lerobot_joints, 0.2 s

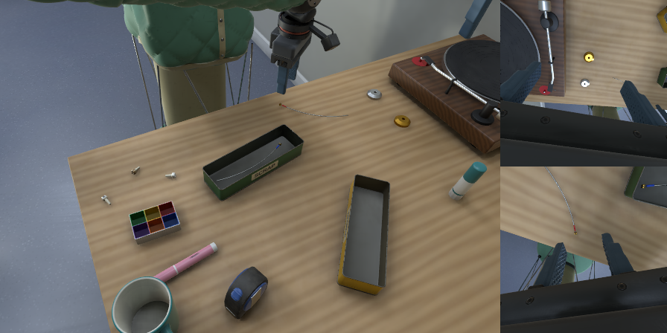R joints 114 15 -101 127 -74 73 63, 467 122 93, 0 -1 -100, 69 -72 1, 50. L joints 138 66 -119 112 112 -98 42, 645 422 278, 0 0 -100, 0 -100 0, 110. Torso joints 465. Camera 1044 -185 576, -59 23 -78, 33 94 3
{"right_j1.pos": 113.7, "right_j2.pos": 15.5, "right_j3.pos": -101.5, "right_j4.pos": 126.6, "right_j5.pos": -74.3, "right_j6.pos": 73.3, "right_j7.pos": 62.5, "right_grip.pos": 45, "left_j1.pos": 138.5, "left_j2.pos": 66.1, "left_j3.pos": -119.3, "left_j4.pos": 111.8, "left_j5.pos": 112.4, "left_j6.pos": -97.9, "left_j7.pos": 42.3, "left_grip.pos": 100, "t1.pos": 465.3}

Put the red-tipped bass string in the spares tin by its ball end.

{"right_j1.pos": 114.1, "right_j2.pos": 14.2, "right_j3.pos": -101.3, "right_j4.pos": 126.9, "right_j5.pos": -74.1, "right_j6.pos": 72.3, "right_j7.pos": 68.6, "right_grip.pos": 45, "left_j1.pos": 138.5, "left_j2.pos": 66.1, "left_j3.pos": -119.3, "left_j4.pos": 111.8, "left_j5.pos": 112.4, "left_j6.pos": -97.9, "left_j7.pos": 42.4, "left_grip.pos": 100, "t1.pos": 465.3}
